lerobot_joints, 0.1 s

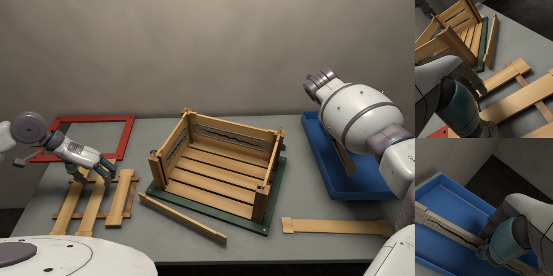R joints 134 33 -104 66 64 -92 102, 966 -341 96, -1 1 -100, 35 -94 -1, 3, tips 21 45 153, 30 68 155, 6 69 154. L joints -16 87 51 124 112 -61 -44, 529 373 68, 0 0 -100, -35 93 0, 57, tips 22 -19 153, 30 -97 154, 6 -97 155. Torso joints 284. Base. Camera 191 -175 764, 65 28 -71, 36 -93 -3
{"right_j1.pos": 133.9, "right_j2.pos": 33.2, "right_j3.pos": -103.8, "right_j4.pos": 66.5, "right_j5.pos": 64.2, "right_j6.pos": -92.2, "right_j7.pos": 102.3, "right_grip.pos": 2, "right_thumb_x.pos": 21.2, "right_thumb_y.pos": 44.9, "right_thumb_z.pos": 153.4, "right_index_x.pos": 29.6, "right_index_y.pos": 67.5, "right_index_z.pos": 155.0, "right_middle_x.pos": 6.3, "right_middle_y.pos": 68.5, "right_middle_z.pos": 154.5, "left_j1.pos": -16.2, "left_j2.pos": 86.9, "left_j3.pos": 50.6, "left_j4.pos": 124.2, "left_j5.pos": 112.3, "left_j6.pos": -61.3, "left_j7.pos": -43.9, "left_grip.pos": 48, "left_thumb_x.pos": 21.7, "left_thumb_y.pos": -19.2, "left_thumb_z.pos": 152.9, "left_index_x.pos": 29.9, "left_index_y.pos": -97.1, "left_index_z.pos": 154.4, "left_middle_x.pos": 5.8, "left_middle_y.pos": -97.0, "left_middle_z.pos": 154.5, "t1.pos": 283.9, "forward.pos": 0.0, "left.pos": 0.0, "turn_left.pos": 0.0}

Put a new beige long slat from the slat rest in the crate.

{"right_j1.pos": 133.4, "right_j2.pos": 33.2, "right_j3.pos": -103.8, "right_j4.pos": 66.7, "right_j5.pos": 63.8, "right_j6.pos": -91.9, "right_j7.pos": 102.8, "right_grip.pos": 0, "right_thumb_x.pos": 23.4, "right_thumb_y.pos": 63.2, "right_thumb_z.pos": 147.5, "right_index_x.pos": 29.1, "right_index_y.pos": 54.9, "right_index_z.pos": 150.3, "right_middle_x.pos": 6.5, "right_middle_y.pos": 63.2, "right_middle_z.pos": 152.2, "left_j1.pos": -16.2, "left_j2.pos": 86.9, "left_j3.pos": 50.5, "left_j4.pos": 124.1, "left_j5.pos": 112.3, "left_j6.pos": -61.2, "left_j7.pos": -43.9, "left_grip.pos": 49, "left_thumb_x.pos": 21.3, "left_thumb_y.pos": -18.3, "left_thumb_z.pos": 153.2, "left_index_x.pos": 29.9, "left_index_y.pos": -96.8, "left_index_z.pos": 154.6, "left_middle_x.pos": 5.8, "left_middle_y.pos": -96.1, "left_middle_z.pos": 154.1, "t1.pos": 284.2, "forward.pos": -0.1, "left.pos": 0.0, "turn_left.pos": 0.0}
